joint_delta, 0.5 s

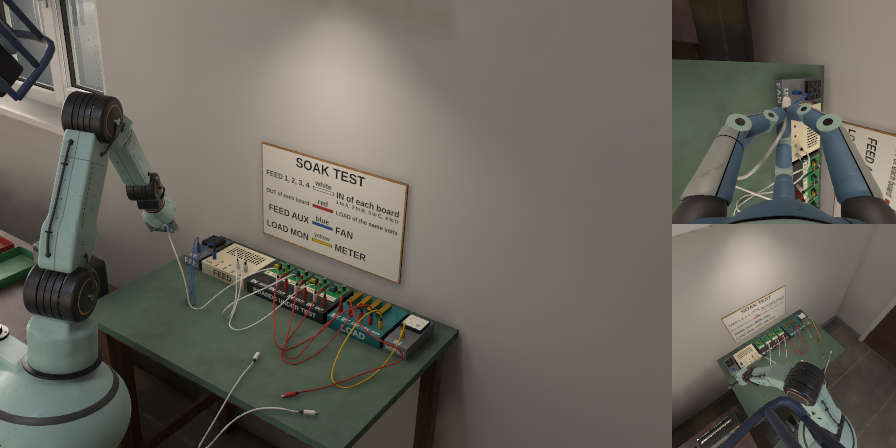R joints -24 14 123 -12 -3 63, 477 238 181, 54 31 -78, 78 -53 33, 1, tips 0 -7 146, 10 6 148, -6 4 146. Torso joints 262. Base. Camera -757 -1201 1131, 74 51 -45, 58 -81 3

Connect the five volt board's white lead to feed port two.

R560514354522769558499t500506497i490494495m509498495 B500500500
